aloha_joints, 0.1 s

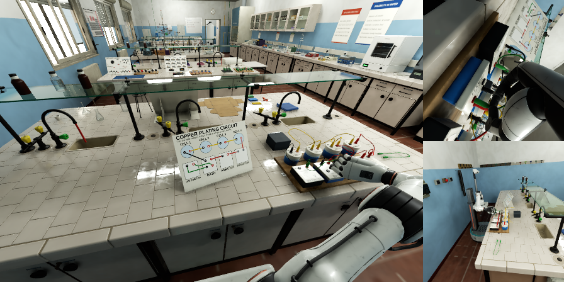R joints 75 59 55 40 106 131, 507 -645 1012, 89 -32 -32, 32 95 -6, 0, tips 24 58 155, 28 74 157, 9 63 90, -14 59 80, -31 59 72. Torso joints 516. Base. Camera 26 137 1599, 80 -15 -58, -18 -98 0
[1.313, 1.022, 0.967, 0.690, 1.843, 2.288, 0.00, 0.024, 0.058, 0.155, 0.028, 0.074, 0.157, 0.009, 0.063, 0.090, -0.014, 0.059, 0.080, -0.031, 0.059, 0.072, 0.516, 0.000, 0.000, 0.000]

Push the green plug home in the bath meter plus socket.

[1.312, 1.022, 0.972, 0.694, 1.840, 2.284, 0.00, 0.026, 0.068, 0.150, 0.028, 0.065, 0.152, 0.009, 0.064, 0.089, -0.015, 0.060, 0.080, -0.030, 0.059, 0.072, 0.516, 0.000, 0.000, 0.000]
